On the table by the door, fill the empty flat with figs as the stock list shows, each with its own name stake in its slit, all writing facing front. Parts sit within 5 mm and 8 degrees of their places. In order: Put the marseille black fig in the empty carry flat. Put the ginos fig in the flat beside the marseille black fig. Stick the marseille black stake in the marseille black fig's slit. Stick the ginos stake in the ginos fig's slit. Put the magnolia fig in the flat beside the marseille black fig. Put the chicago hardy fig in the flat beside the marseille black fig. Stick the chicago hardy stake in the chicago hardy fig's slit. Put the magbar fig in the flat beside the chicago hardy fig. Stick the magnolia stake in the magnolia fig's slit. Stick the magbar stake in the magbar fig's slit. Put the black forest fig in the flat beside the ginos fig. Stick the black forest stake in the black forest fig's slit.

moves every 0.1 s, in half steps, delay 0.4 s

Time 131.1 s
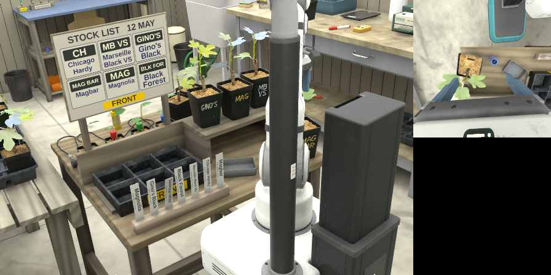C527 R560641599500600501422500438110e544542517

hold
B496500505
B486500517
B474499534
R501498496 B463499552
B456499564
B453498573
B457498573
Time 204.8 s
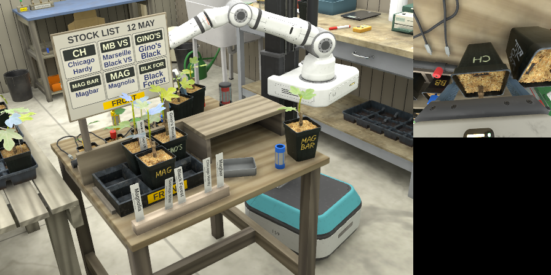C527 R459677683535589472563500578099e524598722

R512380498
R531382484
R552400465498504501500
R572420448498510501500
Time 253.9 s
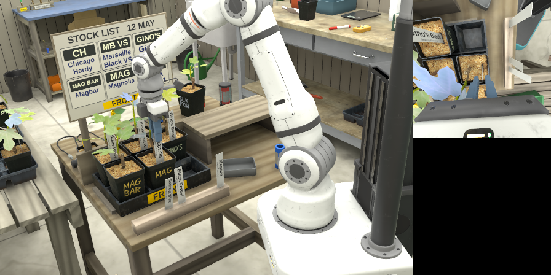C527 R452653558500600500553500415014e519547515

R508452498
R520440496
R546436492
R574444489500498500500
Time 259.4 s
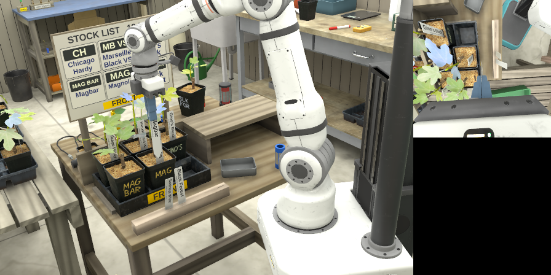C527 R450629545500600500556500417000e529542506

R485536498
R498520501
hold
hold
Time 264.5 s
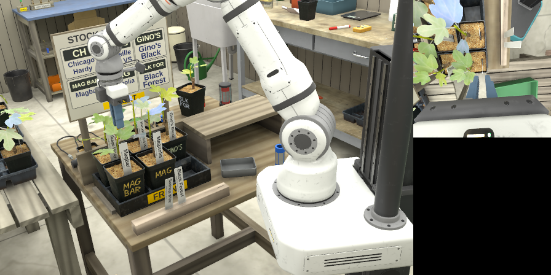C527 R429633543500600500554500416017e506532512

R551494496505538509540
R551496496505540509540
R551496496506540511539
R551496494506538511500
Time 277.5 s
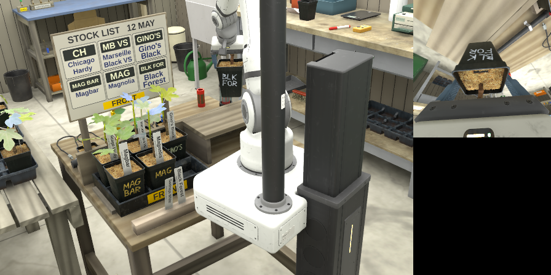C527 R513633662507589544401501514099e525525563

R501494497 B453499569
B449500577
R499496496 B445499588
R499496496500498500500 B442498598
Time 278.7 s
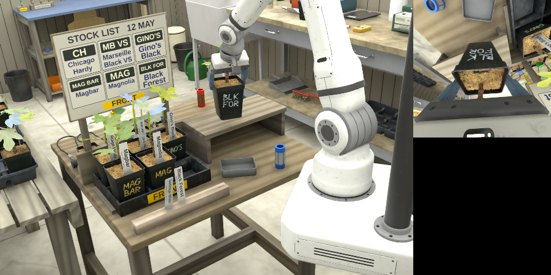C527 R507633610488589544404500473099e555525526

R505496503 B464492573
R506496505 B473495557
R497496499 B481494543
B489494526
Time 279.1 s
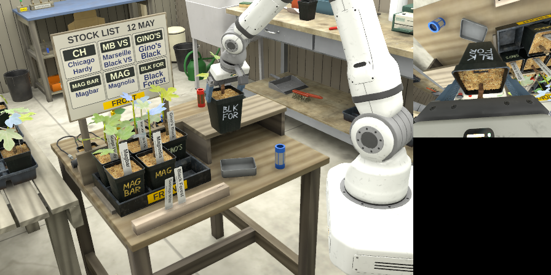C527 R503633585479589540411500454099e569525513

R504496505500502500500
R501498502
hold
hold
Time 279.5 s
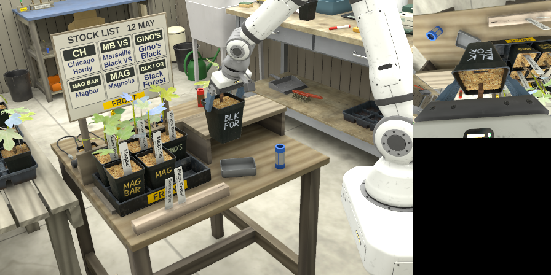C527 R503633571475589538417500444099e577525506

hold
hold
hold
hold
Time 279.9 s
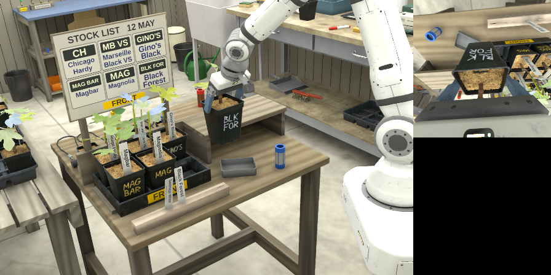C527 R502634570475589537417500444099e578525505

hold
R490496503 B500500500
R475498508
R453504517
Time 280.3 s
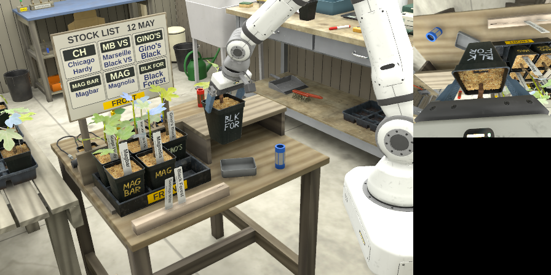C527 R503633570475589537417500444099e578525505

R434512523499500503500
R415530529497500505500
R410544533498500507500
R411560530498500507500
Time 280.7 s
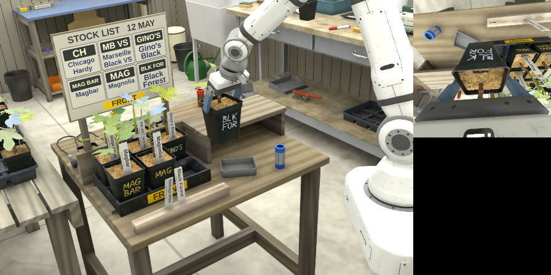C527 R500634571475589537417500444099e577526506

R417570524
R438574515499500504500
R459568509
R482552502499500503500
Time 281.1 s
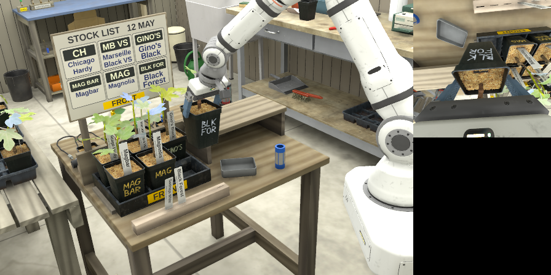C527 R483641577472589536417497444099e564533513

R494532500
R501514497
R504502499
hold
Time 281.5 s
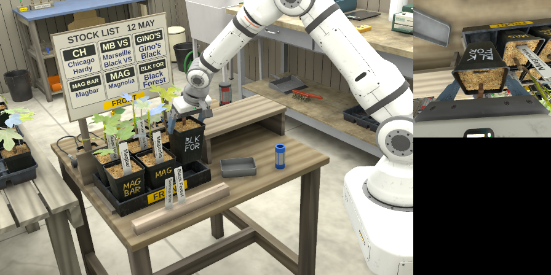C527 R471656580470589535417495444099e550544521

hold
R501506497
R503516497
R503532497500502500500
R503536497
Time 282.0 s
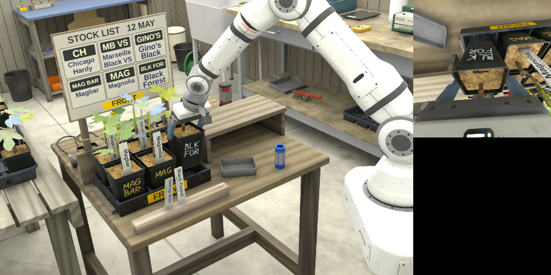C527 R471660580470589535417494444099e548547522

R503538495
R501532496
R499526498
R500524500502500499510
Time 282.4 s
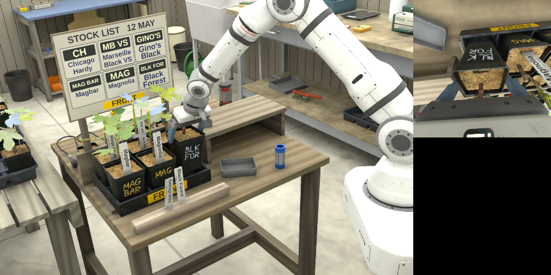C527 R471664580470589535417494445099e546549523

R500514500502500499504
R501502497500500500500
hold
hold
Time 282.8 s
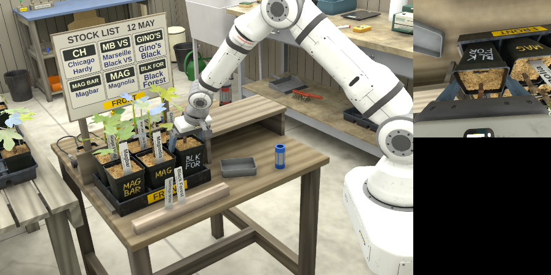C527 R471672579471589535417494445099e543553525

hold
hold
hold
R505490496
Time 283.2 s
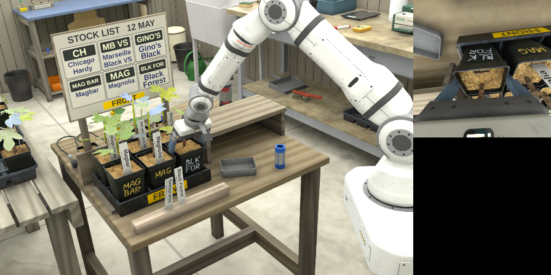C527 R471673579471589535417494445103e542554525

R508478491
R512462484499492498500
R512454477498484494500
R510454472497474490500
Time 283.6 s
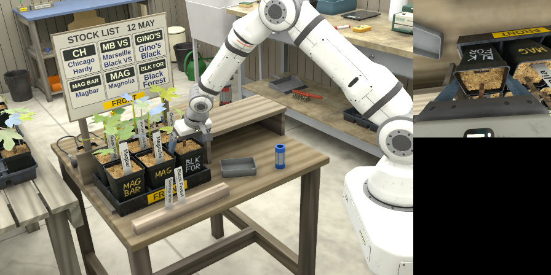C527 R471673579471589535417494445103e542554525

R507458468498468488500
R502462468498462488500
R500466466496462489460
R499470469496460489460
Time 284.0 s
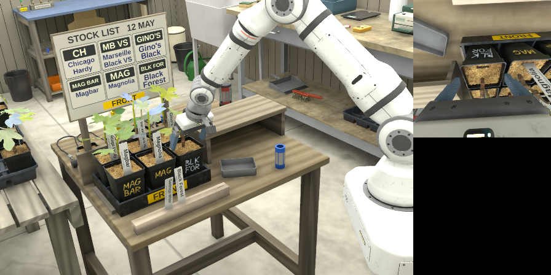C527 R473666576471590533421496439103e546549523

R497472470498460486460
R497474470498460486460
R497476470498462486460
R497478470498462488460
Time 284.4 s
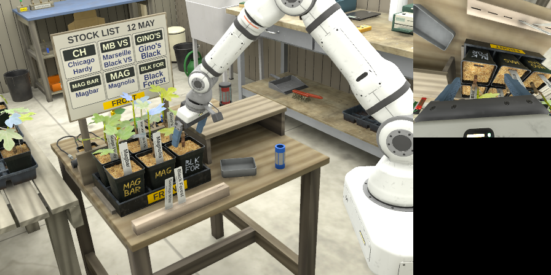C527 R473659569471593524438501421097e550544519

R497478470498462488460
R497480470498462488462
R497482470498462486500
R496484468496462487500
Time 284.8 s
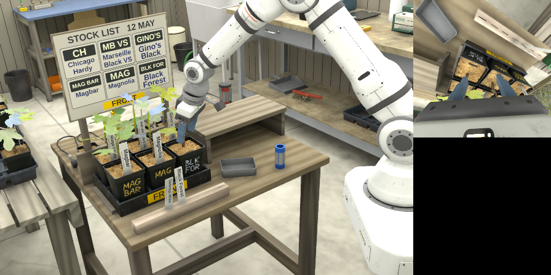C527 R473654563474595516462505408061e552542517

R494484466496462487500
R495486466498460488500
R495488466498460488500
R495490464498462488500
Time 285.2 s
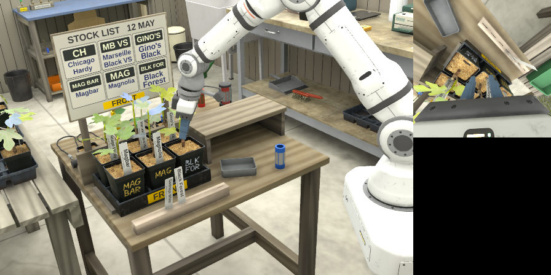C527 R472650557480598508488506401025e552541515

R492494461498462486500
R491498459498462486500
R492502456498464488500
R492506456496466489500
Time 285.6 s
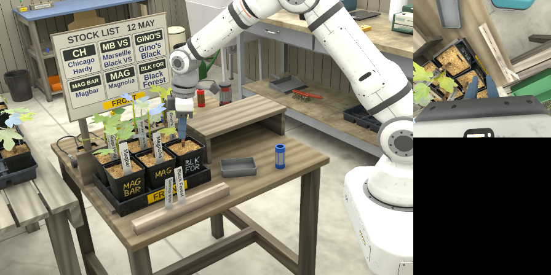C527 R471647550487599502516504401018e550541514

R492516456497468490500
R491532459498476492500
R492544463500484494500
R494542475
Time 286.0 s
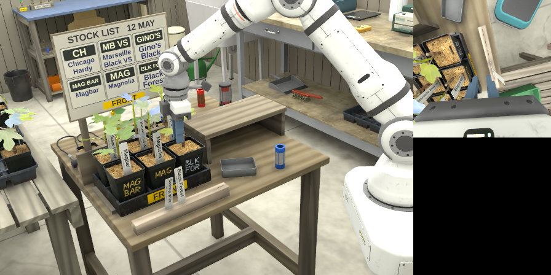C527 R469647542496600499541501409018e547543511

R496534489
R501518497
hold
hold
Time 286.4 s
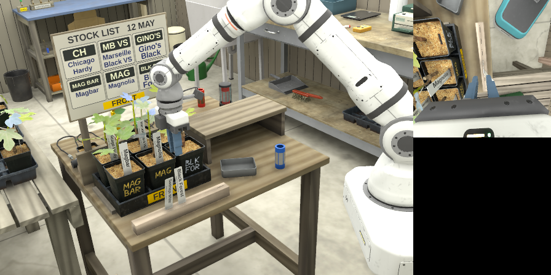C527 R468654534502600498555497416018e542546509

hold
hold
R500510500
R500524500
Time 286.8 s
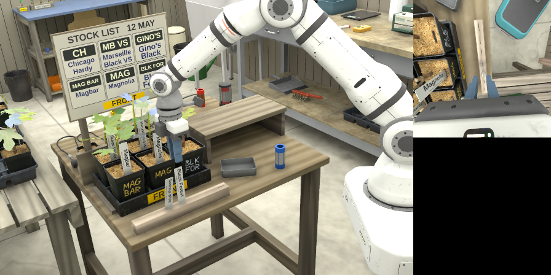C527 R468657533502600498555497416018e540548509

R499542498
R501552497
R501548497
R502536499
R500518500
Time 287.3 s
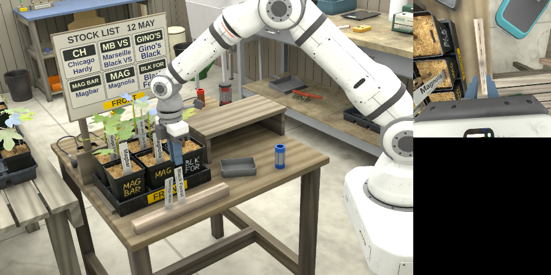C527 R468660533502600498555497416018e539548509

hold
hold
R500498500500498500482
hold
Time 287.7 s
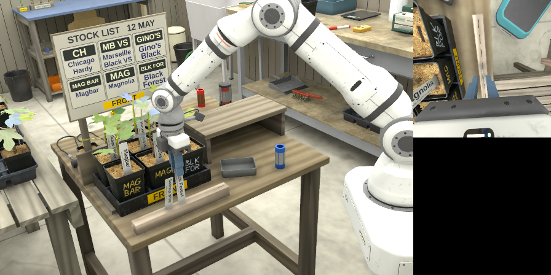C527 R468669533502600498555497416018e536552510

hold
hold
hold
hold
hold
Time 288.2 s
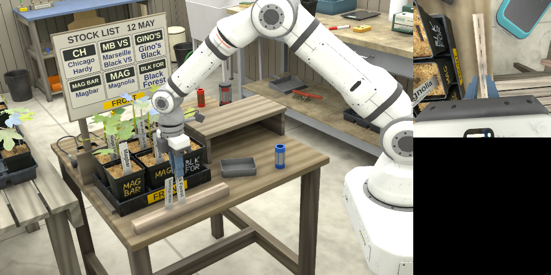C527 R468669533502600498555497417017e536553510

hold
R500488500
R501472502
R499446504
R501424510
